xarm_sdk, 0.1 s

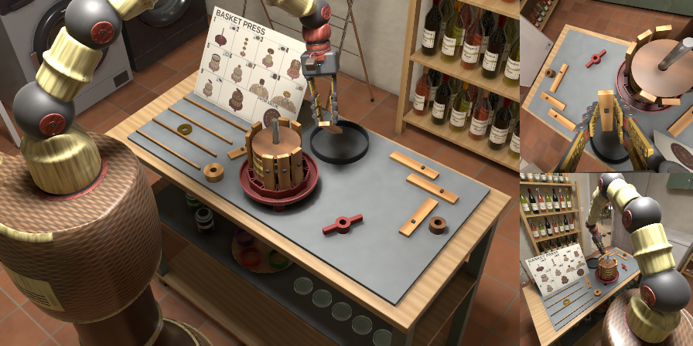R 560 -426 215, -29 -26 -92, -27 95 -18, 29. Base. Camera -622 -974 1315, 59 39 -71, 49 -87 -7
arm.set_servo_cartesian([560.1, -425.6, 215.2, -168.7, -20.4, -168.1])
arm.set_gripper_position(184)
base.move(0.0, 0.0, 0.0)

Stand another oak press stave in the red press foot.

arm.set_servo_cartesian([576.8, -374.0, 251.4, -169.5, -39.6, -159.5])
arm.set_gripper_position(126)
base.move(0.1, 0.0, 0.0)
